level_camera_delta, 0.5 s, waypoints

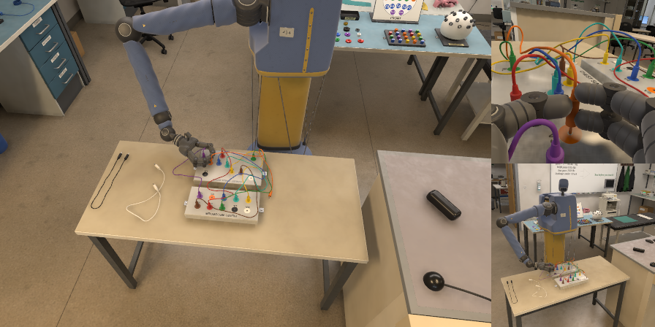R -167 1178 1018, 85 14 -51, -51 -3 -86, 1, tips 0 -13 159, 15 11 160, -15 12 160. Base. Camera 1249, 0 77 64, 100 0 0

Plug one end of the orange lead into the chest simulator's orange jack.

R500505500500500500499t500523482i500482488m500479487 B500500500
